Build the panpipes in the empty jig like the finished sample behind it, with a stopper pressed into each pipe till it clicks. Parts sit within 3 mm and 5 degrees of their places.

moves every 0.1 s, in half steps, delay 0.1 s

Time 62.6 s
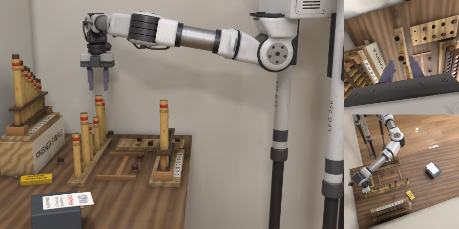C514 R434588685500600500600500494040e480528608

R498542500
R498542500
R500534500
R500522500
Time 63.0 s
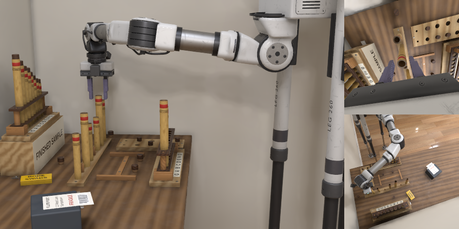C514 R434596685500600500600500494040e479532608

R500510500
hold
hold
R500500498500500500480
hold
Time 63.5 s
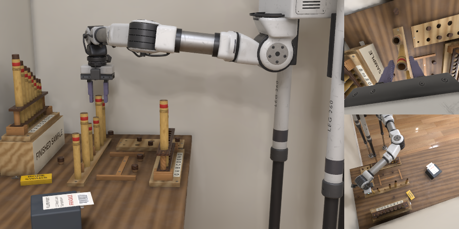C514 R434598685500600500600500494040e479532607

hold
hold
hold
hold
hold
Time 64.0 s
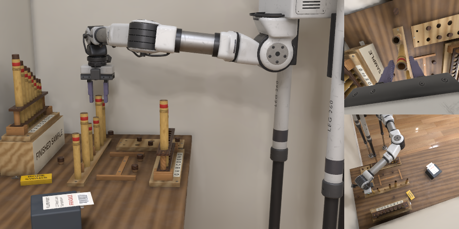C514 R434598685500600500600500494030e479532607

hold
hold
hold
R500486502
R500470502
